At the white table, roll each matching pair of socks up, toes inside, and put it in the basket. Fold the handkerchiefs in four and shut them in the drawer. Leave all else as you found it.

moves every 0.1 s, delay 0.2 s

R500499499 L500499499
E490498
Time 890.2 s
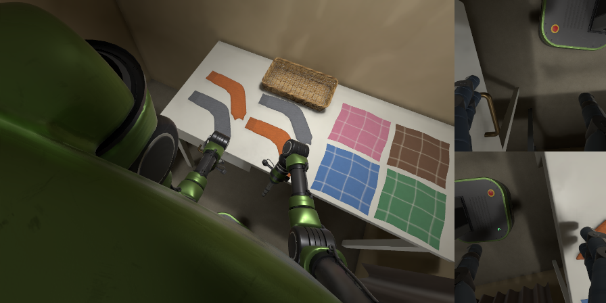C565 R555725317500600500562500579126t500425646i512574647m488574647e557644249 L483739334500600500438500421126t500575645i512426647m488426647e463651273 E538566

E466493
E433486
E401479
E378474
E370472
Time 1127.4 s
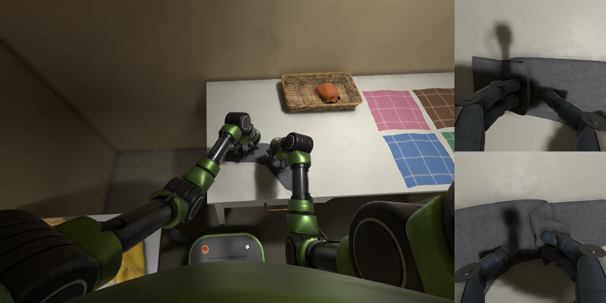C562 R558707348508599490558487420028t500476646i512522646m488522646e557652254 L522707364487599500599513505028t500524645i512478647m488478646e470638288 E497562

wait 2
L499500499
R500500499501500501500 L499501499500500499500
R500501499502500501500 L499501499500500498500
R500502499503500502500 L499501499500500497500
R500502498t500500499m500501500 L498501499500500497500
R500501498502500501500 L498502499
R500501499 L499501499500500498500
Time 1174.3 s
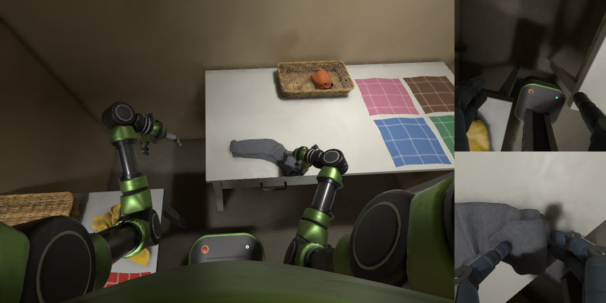C562 R575707347485598515569522431051t500465646i512533646m488533646e556652250 L436676352500600500597500522116t500567645i512434647m488434647e440649269 E497562

R497502502t500507499
R497501501501500502500t500509498i500491499m500491499
R497500501t500508498i500492499m500492499
R498499501502500502500i500493499m500493499
R498499501t500506499i500494499m500494499
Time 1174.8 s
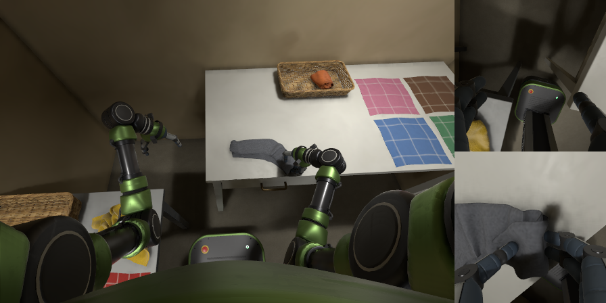C562 R574708347485598515569521431031t500476644i512525645m488525645e556652249 L436676351500600500597500522116t500567645i512434647m488434647e440649269 E497562

R498499501t500505500i500495500m500495500
R498499501499500499500t500504500i500496500m500496500
R498498502t500504500i500496500m500496500
R498498502498500497500t500504499i500495499m500495499
R497498502497499496500t500504499
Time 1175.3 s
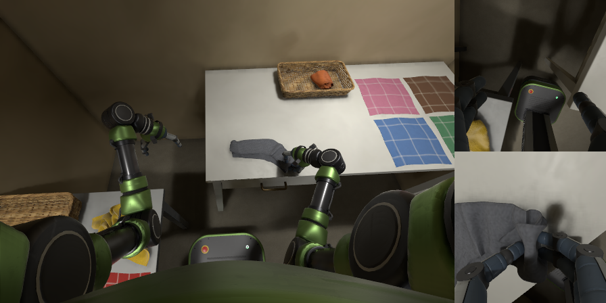C562 R573708348484597516569523431014t500486643i512516645m488517645e556652249 L436676351500600500597500522116t500567645i512434647m488434647e440649269 E497562

R497497502495499495500t500504499i500496499m500496499
R497497502494500494500
R498497502493500493500t500503500i500497500m500497500
R497497502491500491500i500497500m500497500
R497497502490500490500t500503499i500496499
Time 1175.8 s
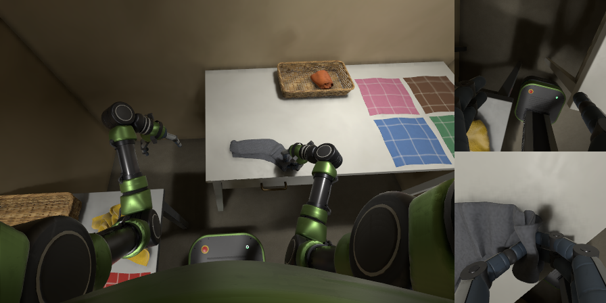C562 R572707349490599510570514430006t500489642i512513644m488512644e557652251 L436676351500600500597500522116t500567645i512434647m488434647e440649269 E497562

R497497502489500489500t500504499i500495499m500496499
R497497502487500488500
R497497502486500486500t500504499m500496499
R497497502485500485500t500505499i500495499m500495499
R497497502485500485500
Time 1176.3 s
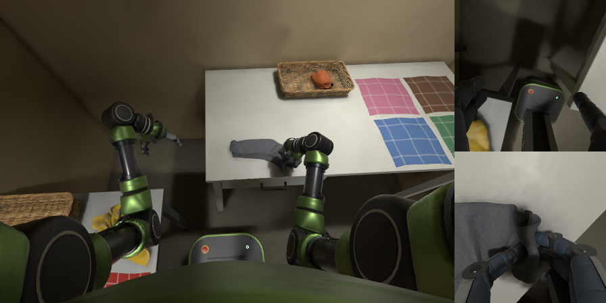C562 R571706350506600494571492430004t500490643i512512645m488512645e558652257 L436676351500600500597500522116t500567645i512434647m488434647e440649269 E497562

R497497502486500486500i500494498
R498498501491500490500t500505498m500494498
Ri500493498
hold
Rt500505498
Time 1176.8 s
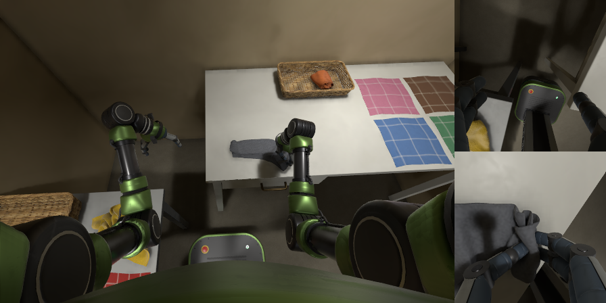C562 R570705350527593473566462435004t500491643i512512646m488512646e558651268 L436676351500600500597500522116t500567645i512434647m488434647e440649268 E497562

R500499499500500500500m500494498
Rt500506498
hold
hold
Ri500493497m500493498
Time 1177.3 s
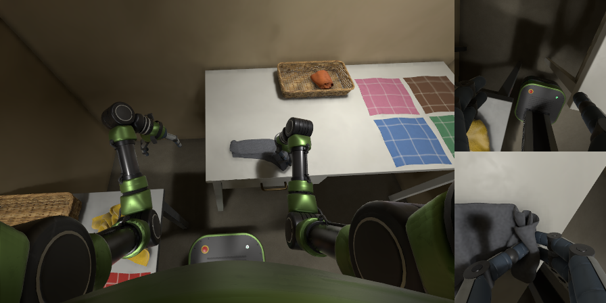C562 R570705351528592472565461435003t500491643i512512646m488511646e558651268 L436676351500600500597500522116t500567645i512434647m488434647e440649268 E497562

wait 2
Rm500493497
R500498499
R500495500499500499500
R499492500498500498500
R498489501498500497500
R498486501497499497500
R497485503496499496500
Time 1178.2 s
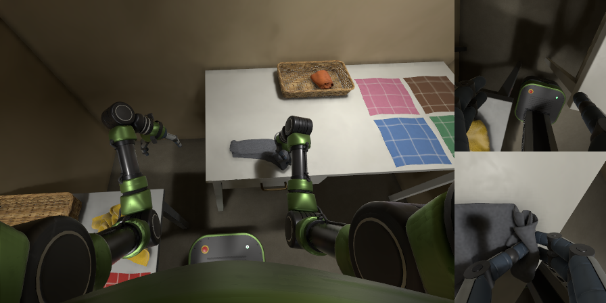C562 R570703351529591471565459436003t500491643i512512646m488511646e558651269 L436676351500600500597500522116t500567645i512434647m488434647e440649268 E497562

R496486504495498496500
R493489506495497495500
R491492508494496494500
R489493510494496493500
R488495510493495492500
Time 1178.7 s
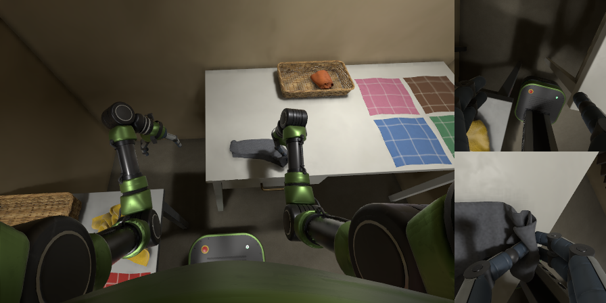C562 R568697353536587466564451441003t500491643i512512646m488511646e558649274 L436676351500600500597500522116t500567645i512434647m488434647e440649268 E497562

R487498510493494492500
R487501510493494491500
R488504509493493491500
R489506508493493490500
R491509507494493491500
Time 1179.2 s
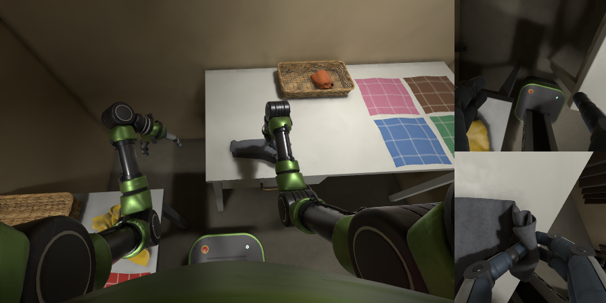C562 R563697357550577461561436452003t500491643i512512646m488511646e554646284 L436676351500600500597500522116t500567645i512434647m488434647e440649268 E497562

R493511505495494492500
R497511501496495494500
R501510499497497495500
R503509497498498497500
R505506496
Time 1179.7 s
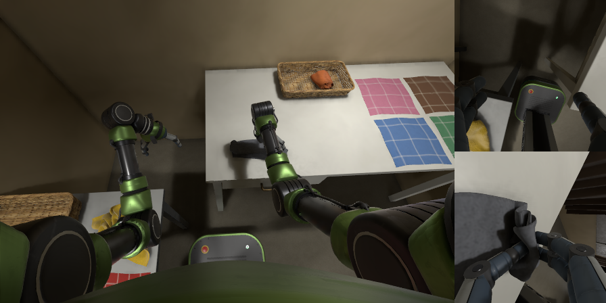C562 R560701360563566460556425464003t500491643i512512646m488511646e550643291 L436676351500600500597500522116t500567645i512434647m488434647e440649268 E497562

R504503496
hold
R501500498
hold
hold
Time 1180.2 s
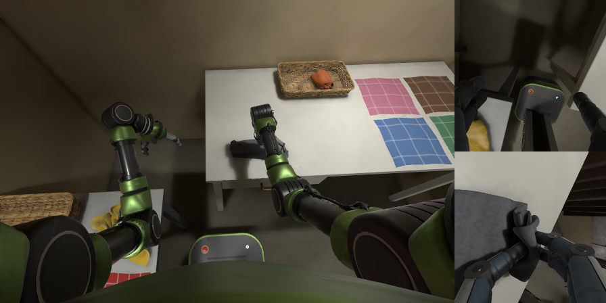C562 R562703359565565460555424466003t500491643i512512646m488511646e550643291 L436676351500600500597500522116t500567645i512434647m488434647e440649268 E497562

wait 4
R500499499501500501500
R499499500503500504500
R498499500505500507500
R498499501507500511500t500503499i500495498m500496498
R497498501508500514500t500496501i500501500m500502500
R496498501509500516500t500491502i500505500m500505500
